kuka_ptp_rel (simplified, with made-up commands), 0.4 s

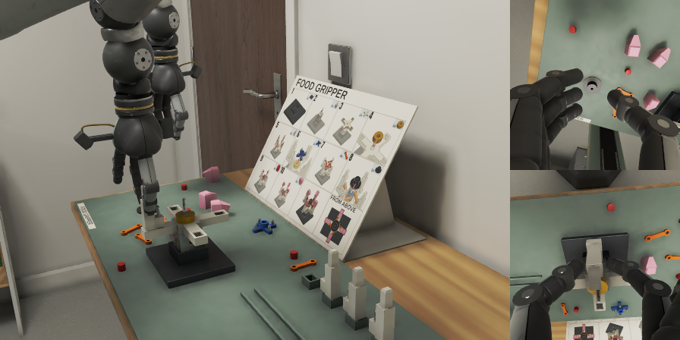R joints 110 10 -107 124 -68 8 112, 364 0 143, 1 1 -100, 0 100 1, 25, tips 0 -23 145, 23 101 130, 0 20 146, -23 99 132. L joints 118 50 -121 110 -77 13 -107, 501 295 179, 0 1 -100, 27 -96 -1, 28, tips 0 24 145, 23 -22 146, 0 -22 146, -23 -21 146. Torso joints 779. Base. Camera 172 -856 479, 40 86 -32, 90 -43 -4

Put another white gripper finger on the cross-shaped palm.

R: PTP_REL {A1 5.62, A2 1.94, A3 3.84, A4 0.39, A5 -1.75, A6 7.95, A7 -1.32}
R: GRIP(29.0)
R: SET_thumb({thumb_x 0.0, thumb_y -3.1, thumb_z -0.1})
R: SET_middle({middle_x 0.0, middle_y 3.9, middle_z 0.0})
R: SET_ring({ring_x 0.0, ring_y -0.2, ring_z -0.6})
L: PTP_REL {A1 -0.03, A2 -0.04, A3 -0.01, A4 -0.08, A5 0.01, A6 0.02, A7 -0.03}
L: GRIP(28.0)
